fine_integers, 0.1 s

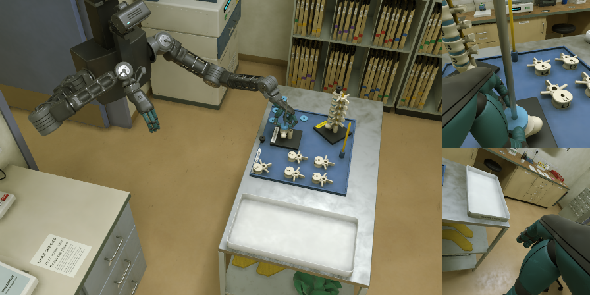R 462 -149 356, 3 2 -100, 99 -12 3, 96, tips 15 -12 123, 21 106 124, 4 106 125, -13 107 122. L 718 429 87, 26 -40 -88, -82 -57 1, 20, tips 17 -22 107, 17 -70 108, 6 -45 62, -10 -43 55. Base. Camera 1651 -862 1604, -50 47 -72, 70 72 -2
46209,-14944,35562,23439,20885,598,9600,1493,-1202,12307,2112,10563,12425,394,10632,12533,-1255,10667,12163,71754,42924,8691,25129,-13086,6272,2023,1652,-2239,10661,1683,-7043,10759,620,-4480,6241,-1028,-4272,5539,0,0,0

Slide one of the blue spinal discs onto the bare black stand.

46206,-14930,35565,23438,20886,602,9600,1492,-1201,12307,2112,10562,12425,394,10631,12533,-1256,10666,12164,71734,42920,7565,25141,-13073,6268,505,1668,-2977,10423,1807,-6227,10482,618,-4482,6232,-1026,-4276,5532,5,-4,-1
